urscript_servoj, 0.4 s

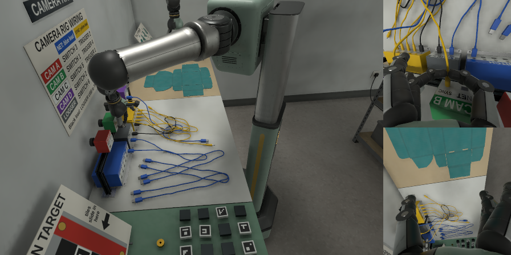R joints 124 45 -124 106 -75 20 -58, 516 -277 336, -1 1 -100, -91 -42 0, 126, tips 0 -76 145, 23 102 129, 0 74 147, -23 102 129. L joints 91 69 -111 110 -57 2 63, 478 320 165, 10 -26 -96, -40 87 -28, 0, tips 0 11 130, 23 -79 144, 0 -7 131, -23 -79 145. Torso joints 811. Base. Camera -209 936 791, 38 -69 -62, -90 -44 -5
servoj([2.1640, 0.7842, -2.1564, 1.8577, -1.3135, 0.3558, -1.0053]) # right
rq_move(0) # right
set_thumb([0.000, -0.076, 0.145]) # right
set_index([0.023, 0.102, 0.129]) # right
set_middle([0.000, 0.074, 0.147]) # right
set_ring([-0.023, 0.102, 0.129]) # right
servoj([1.5955, 1.2054, -1.9378, 1.9111, -0.9934, 0.0307, 1.1072]) # left
rq_move(255) # left
set_thumb([0.000, 0.011, 0.130]) # left
set_index([0.023, -0.079, 0.144]) # left
set_middle([0.000, -0.007, 0.131]) # left
set_ring([-0.023, -0.079, 0.145]) # left
set_torso([0.811])
set_base([0.000, 0.000, 0.0000])

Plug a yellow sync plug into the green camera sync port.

servoj([2.1663, 0.7868, -2.1555, 1.8629, -1.3144, 0.3548, -1.0028]) # right
set_index([0.023, 0.103, 0.129]) # right
set_ring([-0.023, 0.103, 0.129]) # right
servoj([1.6101, 1.2210, -1.9268, 1.9387, -1.0125, 0.0265, 1.1196]) # left
rq_move(239) # left
set_thumb([0.000, 0.015, 0.129]) # left
set_index([0.023, -0.102, 0.130]) # left
set_middle([0.000, -0.013, 0.131]) # left
set_ring([-0.023, -0.102, 0.129]) # left
set_base([0.000, 0.000, -0.0001])
